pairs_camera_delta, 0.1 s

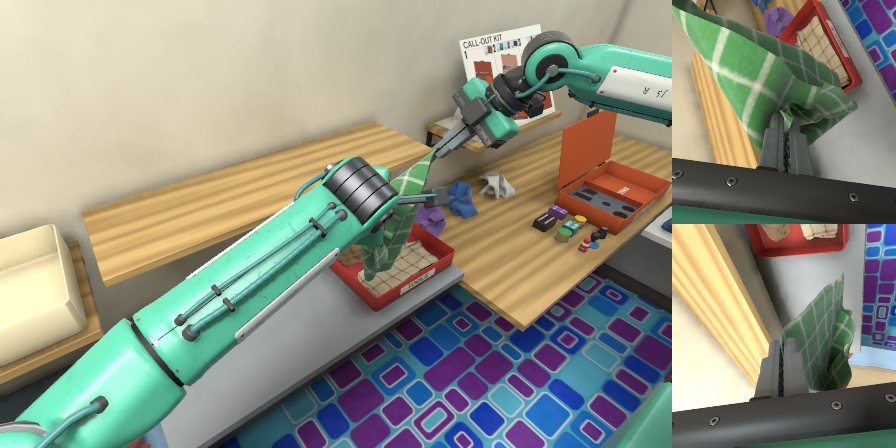R 195 -137 684, -57 50 65, 41 86 -29, 2. L 68 -19 628, 21 6 98, -11 99 -4, 3. Base. Camera 1605, -1 -79 -61

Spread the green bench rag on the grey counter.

R: position x=-1 y=-8 z=-11 rotation rx=+3.2 ry=+3.9 rz=-3.4 grip=-2 | L: position x=+2 y=+3 z=+10 rotation rx=+1.1 ry=+2.1 rz=-1.1 grip=-2 | base forward=+0 left=+0 turn_left=+0.0
